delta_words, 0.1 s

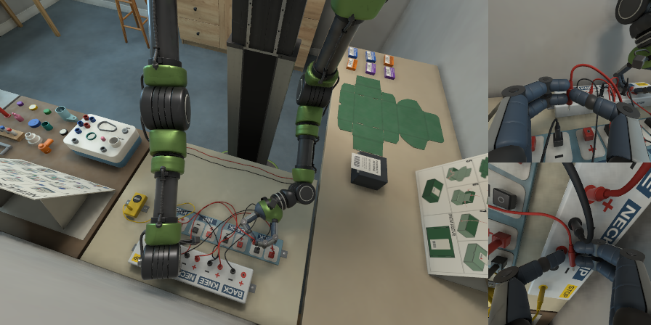R -175 768 120, -5 99 -10, 24 -9 -97, 12, tips 0 -14 128, 12 14 130, -12 14 130. L 69 687 141, -46 -2 -89, -89 6 45, 0, tips 0 8 126, 12 -8 130, -12 -9 130. Base. Camera 810, 5 85 52, 100 -6 0

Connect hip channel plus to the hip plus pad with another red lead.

R down 1 away 11 tipaway 1 cw 7 tipright 1 open 3t500498502i500501502m500501502 L right 0t500485488i500514490m500515490 B500500500
